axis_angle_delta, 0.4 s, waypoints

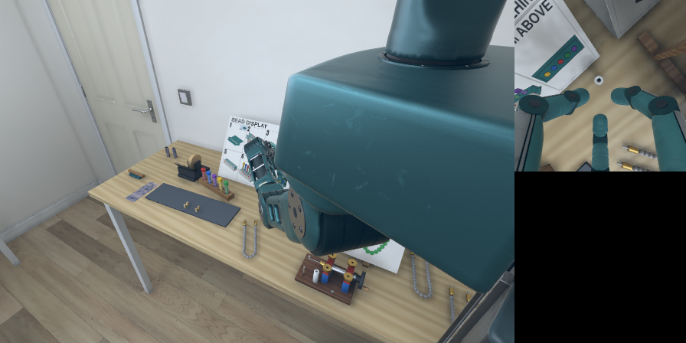R 565 -353 122, -11 -32 -94, -65 74 -17, 30, tips 0 -23 152, 20 12 153, -20 11 152. Base. Camera -53 220 738, 67 -50 -56, -61 -79 -3

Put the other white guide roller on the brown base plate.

position: -0.7 -2.4 -7.9; rotation: -0.32 -0.83 0.45 0.1; thumb: 0.0 0.0 0.1; index: 0.0 0.0 0.0; middle: 0.0 0.1 0.0
base: 0.0 0.0 0.0
